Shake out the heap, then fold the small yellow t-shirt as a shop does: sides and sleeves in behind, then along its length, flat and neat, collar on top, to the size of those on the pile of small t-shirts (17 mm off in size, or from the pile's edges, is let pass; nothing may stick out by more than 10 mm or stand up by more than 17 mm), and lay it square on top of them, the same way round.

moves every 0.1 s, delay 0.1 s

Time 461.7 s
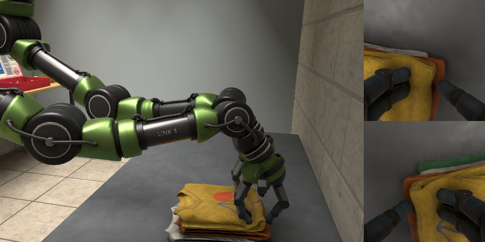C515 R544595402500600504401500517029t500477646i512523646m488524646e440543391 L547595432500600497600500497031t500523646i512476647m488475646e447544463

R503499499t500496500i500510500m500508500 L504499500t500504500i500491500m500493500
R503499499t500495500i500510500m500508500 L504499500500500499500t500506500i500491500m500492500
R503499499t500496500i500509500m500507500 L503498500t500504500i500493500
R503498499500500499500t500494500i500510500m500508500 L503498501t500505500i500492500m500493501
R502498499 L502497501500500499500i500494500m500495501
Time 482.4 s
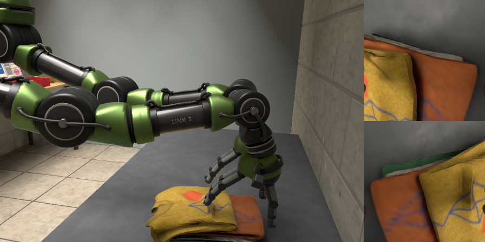C515 R533592404471595509406470516126t500425646i512574647m488574646e446534392 L536592433470595498595530497126t500575645i512426647m488426646e453538462

R497508500 L498508500
R495505500 L495505501
R492502500 L492502501500500500500
R489500500 L490501501
R488499501 L489499501
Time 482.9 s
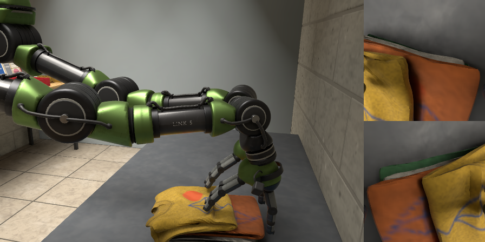C515 R533595404470595509406469516126t500425646i512574647m488574646e446536391 L535595433469595498595531497126t500575645i512426647m488426646e452540463

R488499501 L489499501
R489499501 L489499502
R493498500 L493498501
R497497500t500501500i500499500m500499500 L498497501t500499500i500501500m500501500
R501494499500500499500 L501494500
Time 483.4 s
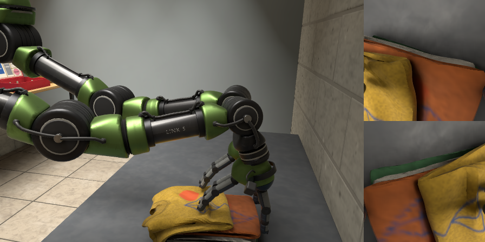C515 R530595405470595509406469516126t500425646i512574647m488574646e443542391 L532595434469595498595531497126t500575645i512426647m488426646e450545463

R502490499i500499500 L502491500500500499500t500498500i500501500
R501486499499500497500t500504501i500497501m500497501 L502486500500500497500t500495502i500503501m500504501
R499482500499500496500t500508503i500494502m500494502 L500482500500500495500t500496500i500503500m500504500
R498483500499500495500t500502500i500497500m500497500 L499482500500500495500t500498501i500502501m500502501
R497484500499500495500i500499500 L497484500500500495500t500494501i500504501m500504501
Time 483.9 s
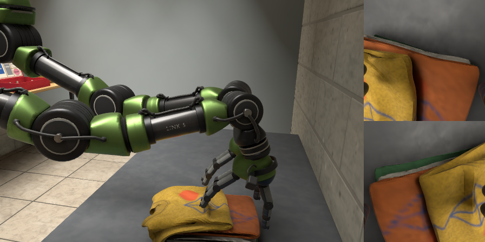C515 R531592404472596508406471517124t500429647i512571647m488570647e443542392 L533592434471596498596529497124t500570646i512429647m488430647e450545463

R496487500499500496500t500503501i500498501m500498501 L497487501500500496500t500497500i500504500m500503500
R496488500499500496500t500502499i500497499m500497499 L496489501500500496500i500503499
R495489500500500496500i500498499 L496489501500500496500t500499499i500502499m500502499
R493490501500500496500t500504498i500496499m500498499 L494490501500500496500t500497499i500503499m500503499
R492491501500500496500t500503499i500497499m500496499 L493491501500500496500i500504499m500504499
